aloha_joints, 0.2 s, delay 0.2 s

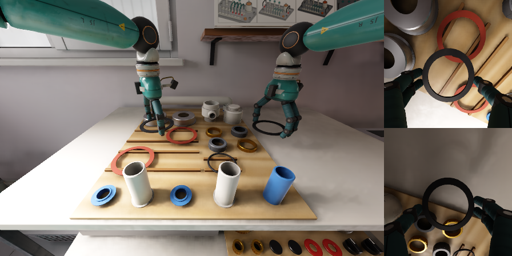R joints 82 50 -77 67 -91 78 10, 576 -260 64, -1 -1 -100, -91 -40 2, 96, tips 0 -57 145, 12 56 146, -12 56 146. L joints 87 35 -76 64 -95 81 -105, 575 118 72, 1 1 -100, -88 -47 -1, 94, tips 0 57 145, 12 -55 146, -12 -55 146. Torso joints 472. Base. Head 0 30. Camera 198 0 269, 87 0 -50, 0 -100 0
[1.523, 0.618, -1.329, 1.123, -1.652, 1.405, -1.829, 0.75, 0.000, 0.057, 0.145, 0.012, -0.055, 0.146, -0.012, -0.055, 0.146, 1.439, 0.881, -1.336, 1.165, -1.594, 1.370, 0.169, 0.76, 0.000, -0.057, 0.145, 0.012, 0.056, 0.146, -0.012, 0.056, 0.146, 0.472, 0.000, 0.000, 0.000, 0.000, 0.522]

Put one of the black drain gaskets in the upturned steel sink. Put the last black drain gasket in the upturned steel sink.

[1.522, 0.618, -1.329, 1.123, -1.652, 1.405, -1.829, 0.74, 0.000, 0.056, 0.145, 0.012, -0.054, 0.146, -0.012, -0.054, 0.146, 1.439, 0.880, -1.336, 1.165, -1.594, 1.370, 0.169, 0.75, 0.000, -0.057, 0.145, 0.012, 0.055, 0.146, -0.012, 0.056, 0.146, 0.472, 0.000, -0.019, 0.000, 0.000, 0.522]
